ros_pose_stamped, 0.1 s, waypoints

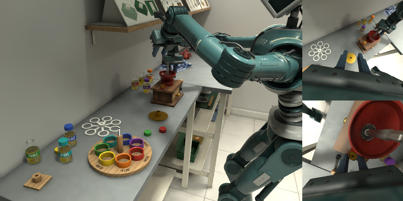R 558 -134 114, 0 4 -100, 72 69 3, 25. L 507 212 326, 47 -47 -75, -70 -71 0, 31. Base. Camera 167 1106 547, 35 -84 -42, -92 -39 1
right_pose: {position: {x: 0.5577, y: -0.1336, z: 0.1141}, orientation: {x: -0.392, y: -0.920, z: -0.019, w: 0.011}}
right_gripper: {position: 0.0253}
left_pose: {position: {x: 0.5069, y: 0.2124, z: 0.3256}, orientation: {x: 0.865, y: -0.355, z: 0.327, w: 0.135}}
left_gripper: {position: 0.0311}
base: {forward: 0.0000, left: 0.0000, turn_left: 0.000}

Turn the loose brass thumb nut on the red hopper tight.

right_pose: {position: {x: 0.5579, y: -0.1339, z: 0.1143}, orientation: {x: -0.583, y: -0.812, z: -0.016, w: 0.015}}
right_gripper: {position: 0.0001}
left_pose: {position: {x: 0.5070, y: 0.2120, z: 0.3252}, orientation: {x: 0.867, y: -0.354, z: 0.326, w: 0.133}}
base: {forward: -0.0001, left: -0.0002, turn_left: 0.000}
